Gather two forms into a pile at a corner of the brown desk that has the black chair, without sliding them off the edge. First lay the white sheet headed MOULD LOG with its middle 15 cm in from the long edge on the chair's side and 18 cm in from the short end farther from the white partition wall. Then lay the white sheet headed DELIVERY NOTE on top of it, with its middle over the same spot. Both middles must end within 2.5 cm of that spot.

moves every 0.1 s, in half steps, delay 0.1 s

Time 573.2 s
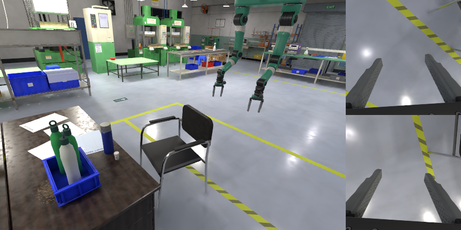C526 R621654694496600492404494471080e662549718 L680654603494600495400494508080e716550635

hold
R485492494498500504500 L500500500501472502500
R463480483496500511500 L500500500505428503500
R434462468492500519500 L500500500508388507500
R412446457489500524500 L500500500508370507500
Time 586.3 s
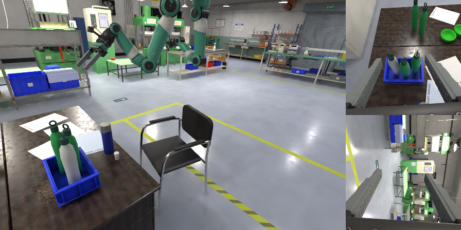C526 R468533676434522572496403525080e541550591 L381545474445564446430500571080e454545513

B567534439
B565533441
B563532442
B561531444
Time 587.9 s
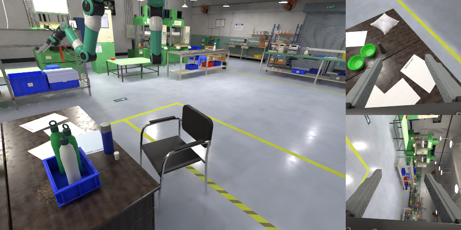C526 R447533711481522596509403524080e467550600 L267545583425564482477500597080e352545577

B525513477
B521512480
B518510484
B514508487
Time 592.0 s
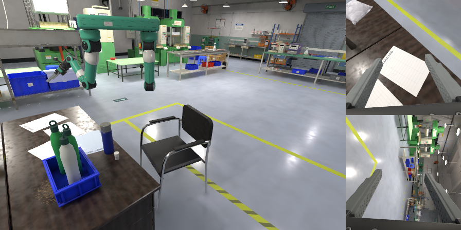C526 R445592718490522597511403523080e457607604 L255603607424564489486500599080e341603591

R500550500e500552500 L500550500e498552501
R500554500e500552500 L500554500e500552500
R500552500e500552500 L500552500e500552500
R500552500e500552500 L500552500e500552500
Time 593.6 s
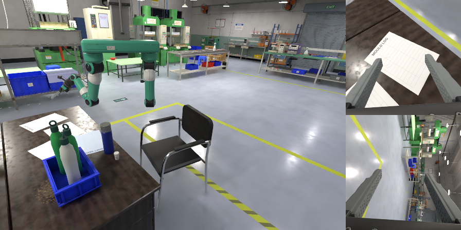C526 R445628718490522597511403523080e457642604 L255639607424564489486500599080e341638591

R500534500e499546508 L500534500e494542505
R500526500e499534506 L500526500e495532504
R500518500e500522503 L500518500e498520501
hold
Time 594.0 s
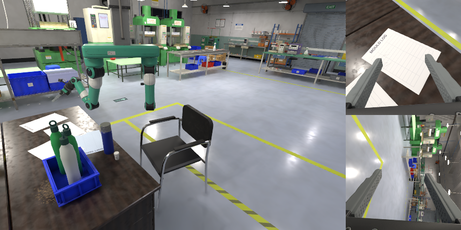C526 R445632718490521597511403523080e457649605 L255644607424564489486500599080e340645591

hold
hold
L481526495500496500500
L460550488500494500500
R500502500 L441576481500492500500
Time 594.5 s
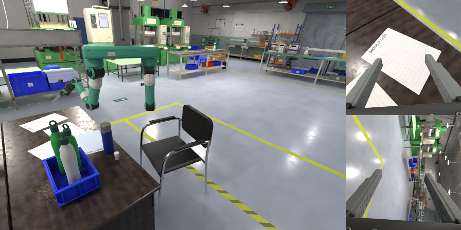C526 R445633718490522597511403523080e457650605 L254646606424564488485500599080e340645591

L433584480500490500500
L428592478500490500500
L427592479500490500500
L427594479501492502500
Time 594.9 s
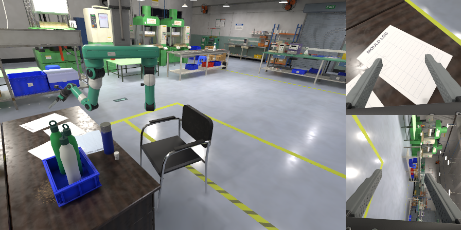C526 R445633718490522597511403523080e457650605 L242661603425564484479501598080e337645589

L428592478501492502500
L433592480501492502500
L439590482500494500500
L456582489
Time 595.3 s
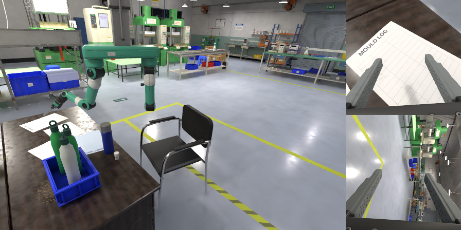C526 R445633718490522597511403523080e457650605 L230677599426564480474500596080e331642590

L475570494
L490554497
L497542500
L498530501
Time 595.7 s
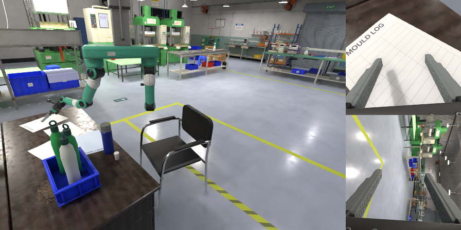C526 R445633718490522597511403523080e457650605 L225689597426564479473501596080e327640591

L498522501
L501514502
hold
L504512499
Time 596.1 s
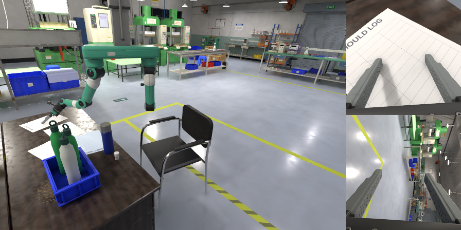C526 R445633718490522597511403523080e457650605 L224691597426564479473500596080e327640591

L504512499500498497500
hold
hold
hold
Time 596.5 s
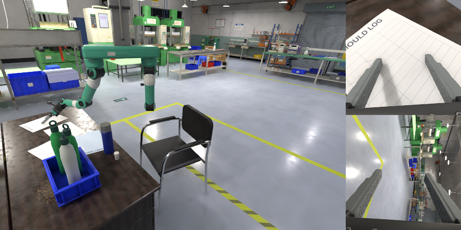C526 R445633718490522597511403523080e457650605 L224691597426563479472500596080e327640591

L504510499500500497490
L504510499500500497490
L504508499500500497490
L504508499500500497490
L504506499500500497490
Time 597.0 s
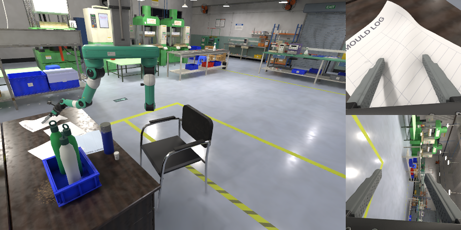C526 R445633718490522597511403523080e457650605 L224691598426563479473500596066e327640591

L504506499500500497490
L504506499500500497490
L504508499500500497490
L504508499500500497490
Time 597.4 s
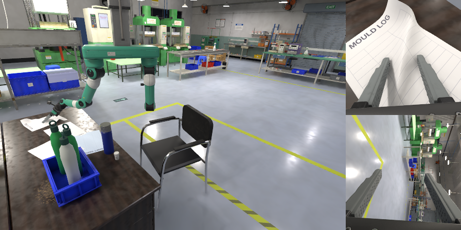C526 R445633718490522597511403523080e457650605 L224691598426564479473500596044e327640591

L504510499500500497490
L504510499500500497490
L504512499500500497490
L504512499500500497490
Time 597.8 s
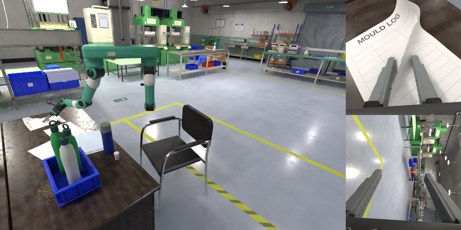C526 R445633718490522597511403523080e457650605 L224691598426564479473500596025e327639591

L504514499502500499490
L504512499502500499490
L506508498500500497493
L504490499500500497494
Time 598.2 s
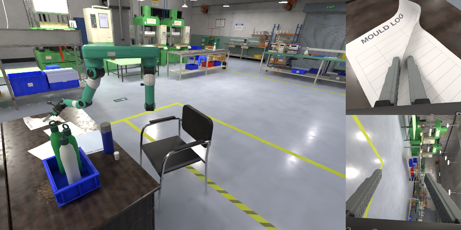C526 R445633718490522597511403523080e457650605 L224691598425563479473500596009e327640591

L506464498
L503426498500498497495
L500396497
L497380500
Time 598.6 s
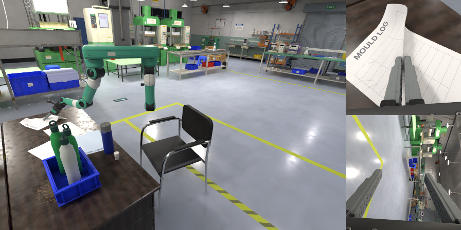C526 R446633718490522597511403523080e457650605 L225684597426564479473500596004e328640590

L498374501500500500500
L502374512498502501500
L503380523498504501500
L507402543500508500500
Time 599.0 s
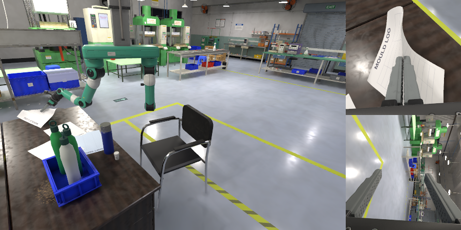C526 R445633718490522597511403523080e457650605 L225662598426564480473500596002e325638592

L508430555500512500500
L506462546
hold
L501496507
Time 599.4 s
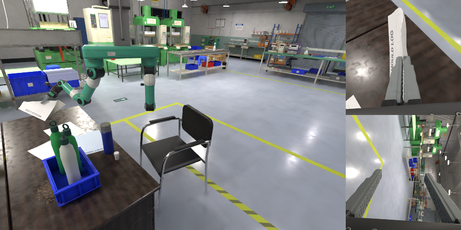C526 R445633718490521597511403523080e457650605 L226651606425564484479500598002e323636595

hold
hold
hold
hold
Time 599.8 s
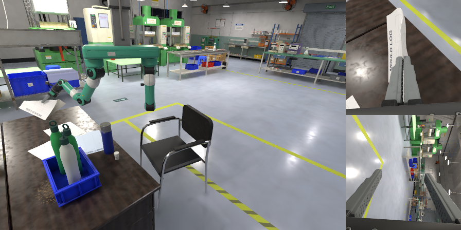C526 R445633718490522597511403523080e457650605 L226650607425564484479500598002e323636595

hold
hold
hold
hold
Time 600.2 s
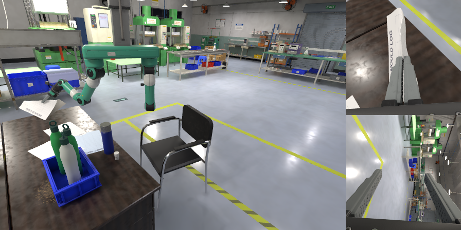C526 R445633718490522597511403523080e457650605 L226650607425564484479500598002e323636595

L523498523500510500500
L547498547500520500500
L572498571500530500500
L585498581500534500500
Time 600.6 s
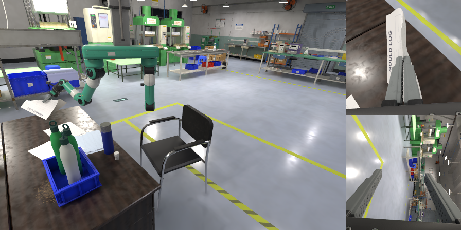C526 R445633718490522597511403523080e457650605 L231650611424564489486500599002e327639596

L589498585500536500500
L590502587499538498500
L585522583499538498500
L576542575499534498500
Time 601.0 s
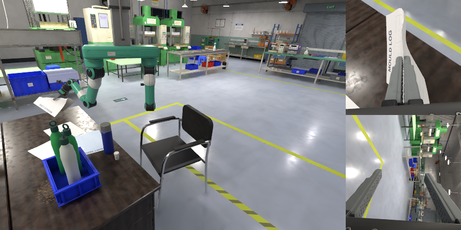C526 R445633718490522597511403523080e457650605 L246650626423564505507500600002e337643595

L552564553502524499500
L531574532502514499500
L512578511
L504576505500504500500
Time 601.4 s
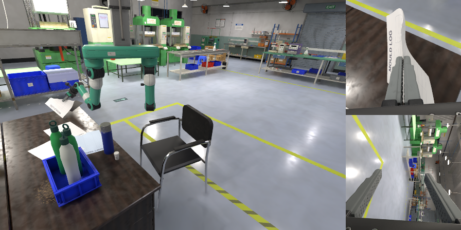C526 R445633718490522597511403523080e457650605 L255661635425565515520500598002e345646592

L501574502
L500574500
L502572499
L502566499500500500513
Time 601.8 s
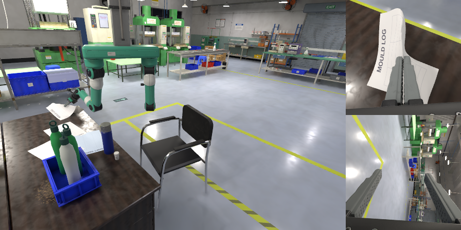C526 R445633718490522597511403523080e457650605 L255674635425565516521500598002e348648589

L502554499
L500542500500500500528
L500530500
L500522500500500500511
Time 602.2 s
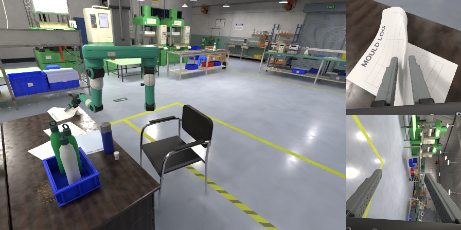C526 R445633718490522597511403523080e457650605 L255683635425564516521500598030e349648588

L501522502
L500522500500500500504
L500524500
L500522500
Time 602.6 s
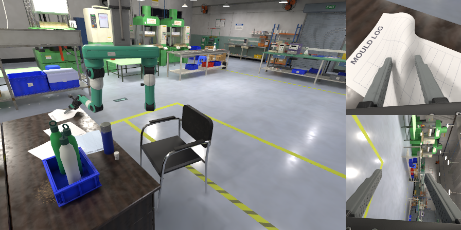C526 R445633718490522597511403523080e457650605 L255687635425564516521500598042e349648588

L500522500
L500520500500500500508
L500516500
L502510499500500500504
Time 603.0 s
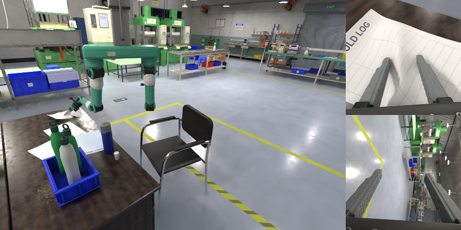C526 R445633718490522597511403523080e457650605 L255690635425564516521500598050e349648588

hold
L503504500
L503490500
L503472500500500497507
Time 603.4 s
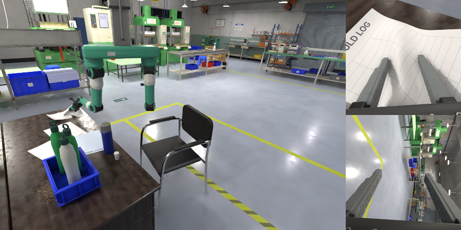C526 R445633718490522597511403523080e457650605 L255690635424564516521500598054e350648588

L502448499
L503430498500500500507
L515416496
L533408494500500500505
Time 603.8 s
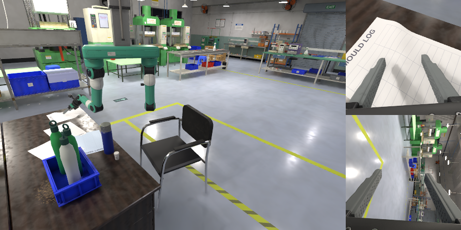C526 R445633718490522597511403523080e457650605 L255681635425564516521500598067e350648588

L548408490
L558410487500500500504
L563414486
L564418484500500500503
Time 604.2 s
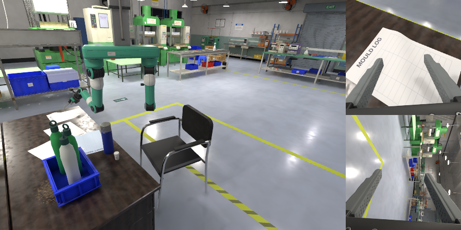C526 R445633718490522597511403523080e457650605 L264665633425564517521500598076e353649586

L558426487
L550440488
L529462492
L513482497
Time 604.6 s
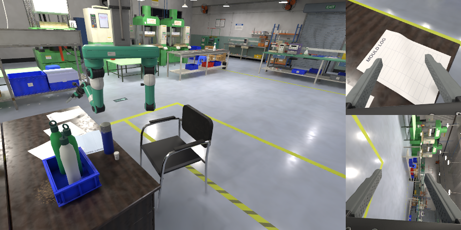C526 R445633718490522597511403523080e457650605 L274653631425564517522500598079e354649587

hold
L500500500
hold
L502502493499498498500
L507506467499488498500
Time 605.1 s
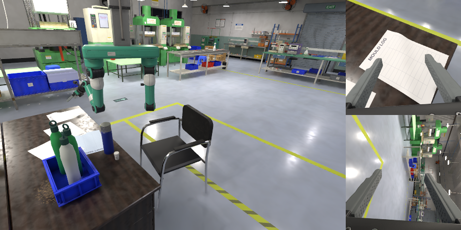C526 R445633718490522597511403523080e457650605 L275652631425564517521500598079e354649587

L512512432500476500500
L518518401500464500500
L521520386500458500500
L523520384500456500500
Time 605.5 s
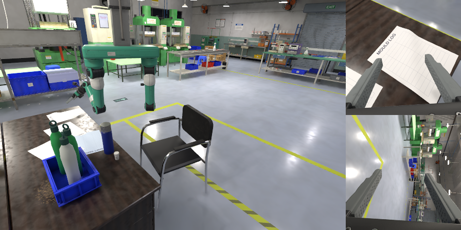C526 R445633718490522597511403523080e457650605 L277654619424564506507500600079e359650581

L521520386500454500500
L522520390498454501500
L522520393497454500500
L521518399499454498500
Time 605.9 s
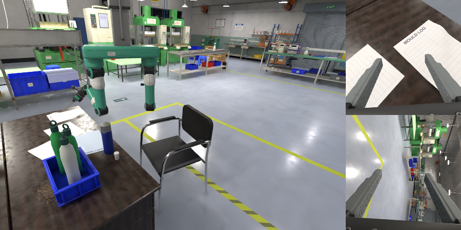C526 R445633718490522597511403523080e457650605 L281657599425564485480500598079e366650575

L521518401500454500500
L521516404500454500500
L522518406498454501500
L522516408500454500500
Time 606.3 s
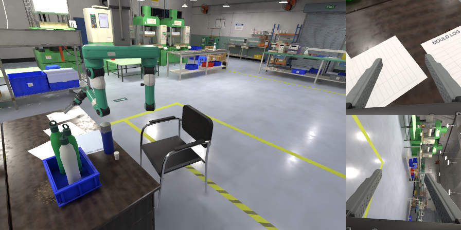C526 R445633718490522597511403523080e457650605 L285660582432565465454500589079e369650573

L523516410499456498500
L524516412499456498500
L524516414499456498500
L524514414500454500500
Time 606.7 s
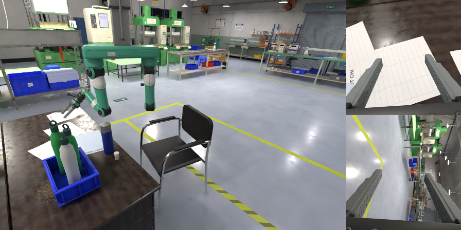C526 R445633718490522597511403523080e457650605 L289663566444565449432500574079e371650573

L524514414500454500500
L524514414498454501500
L525516416498454501500
L525514416498456501500
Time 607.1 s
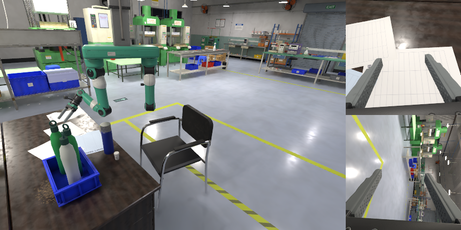C526 R445633718490522597511403523080e457650605 L293666551460565435415500552079e370650575

L523516417500456500500
L525514416499456498500
L525516413499454498500
L527516412500454500500
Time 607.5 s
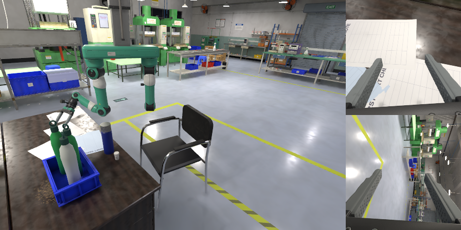C526 R445633718490522597511403523080e457650605 L298669536479564427404500528079e365650577

L527518409500456500500
L528524404500456500500
L528530398500456500500
L529540392500458500500
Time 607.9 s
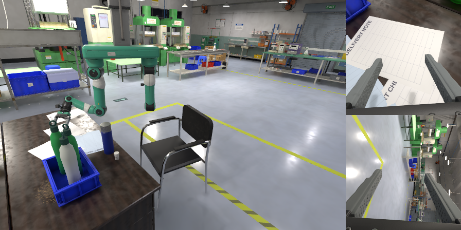C526 R445633718490522597511403523080e457650605 L303673520500565424400500501079e358650576

L528546394498464501500
L526548405498472501500
L520542423500478500500
L511528453500488500500
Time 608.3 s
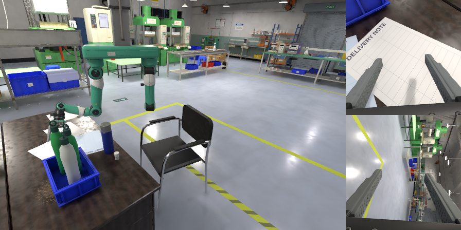C526 R445633718490522597511403523080e457650605 L308680502516564425402500479079e351649572

hold
hold
hold
hold
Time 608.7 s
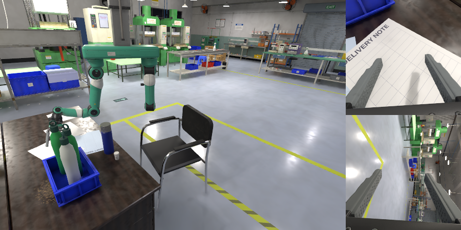C526 R445633718490522597511403523080e457650605 L309683498519565426403500475079e350649571

hold
L500500500
L501512502
L501532504
L502548506
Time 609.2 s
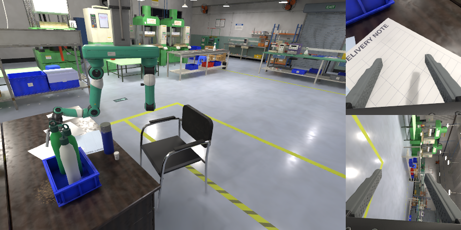C526 R445633718490522597511403523080e457650605 L309685498519564426403500475079e350649571

L501550507
L501538504
L500522503
L500510500500502500495
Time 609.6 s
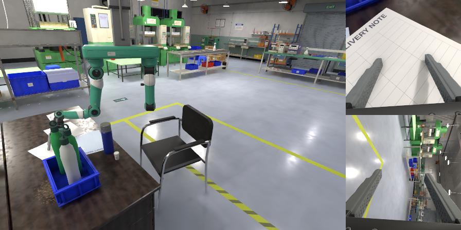C526 R445633718490522597511403523080e457650605 L309691499519564426403500475080e351649572

hold
L501512502501502502490
L501512502503500500490
L501512502503500500490
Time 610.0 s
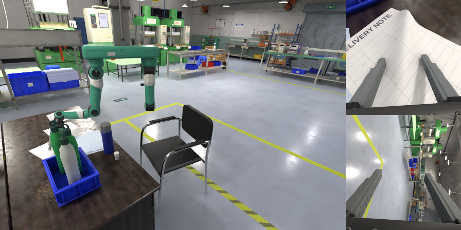C526 R445633718490522597511403523080e457650605 L309691499519563425403500476065e351649572

hold
L504510502504500502490
L504510502504500502490
L502508503503500500490
